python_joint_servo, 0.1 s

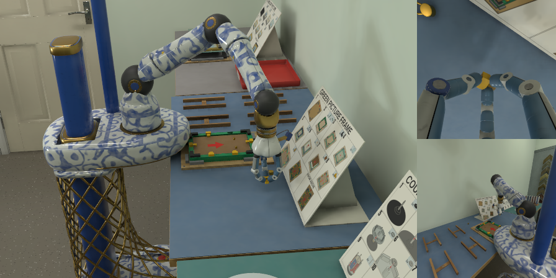R joints 6 53 -49 92 47 56 18, 458 -322 62, 0 -1 -100, 1 -100 1, 12, tips 0 -16 146, 10 7 145, -11 7 145. Torso joints 588. Base. Camera 217 -1694 901, 4 89 -45, 100 -7 -4
arm.servo_j([0.113, 0.931, -0.854, 1.614, 0.812, 0.974, 0.320])
arm.gripper.move(0.012)
arm.move_thumb(0.000, -0.016, 0.146)
arm.move_index(0.010, 0.007, 0.145)
arm.move_middle(-0.011, 0.007, 0.145)
torso.move(0.588)
base.move(0.000, 0.000, 0.000)

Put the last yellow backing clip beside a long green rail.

arm.servo_j([-0.010, 0.846, -0.885, 1.751, 0.791, 0.938, 0.353])
arm.gripper.move(0.000)
arm.move_thumb(0.000, 0.002, 0.136)
arm.move_index(-0.010, -0.007, 0.130)
arm.move_middle(0.009, -0.006, 0.131)
